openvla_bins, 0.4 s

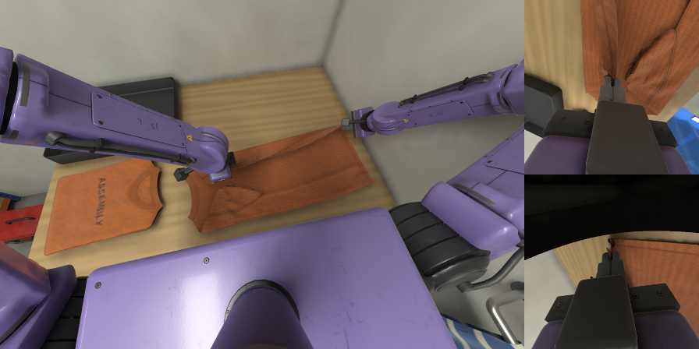R 342 -200 708, -13 -19 97, 22 95 21, 6. L -121 -17 551, -6 14 99, 25 96 -12, 5. Base. Head -12 66. Camera 1424, 0 -41 -91

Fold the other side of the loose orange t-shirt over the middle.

129 128 129 128 128 128 20 123 104 117 128 128 128 17 128 128 128 128 128
